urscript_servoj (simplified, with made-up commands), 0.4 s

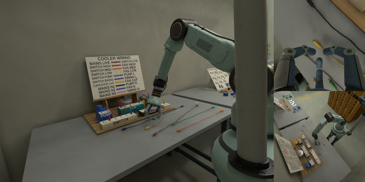R joints 6 44 99 39 47 41, 476 64 854, -10 46 -88, 18 -86 -47, 23, tips 0 -19 132, 17 10 132, -17 10 132. Torso joints 299. Base. Camera -175 567 1227, 82 -53 -22, -55 -83 -6
servoj([0.0990, 0.7764, 1.7282, 0.6802, 0.8199, 0.7153])
rq_move(214)
set_thumb([0.000, -0.019, 0.132])
set_index([0.017, 0.010, 0.132])
set_middle([-0.017, 0.010, 0.132])
set_torso([0.299])
set_base([0.000, 0.000, 0.0000])

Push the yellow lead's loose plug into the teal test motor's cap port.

servoj([0.0642, 0.8378, 1.7762, 0.8148, 0.6989, 0.6589])
set_index([0.017, 0.010, 0.133])
set_middle([-0.017, 0.010, 0.133])
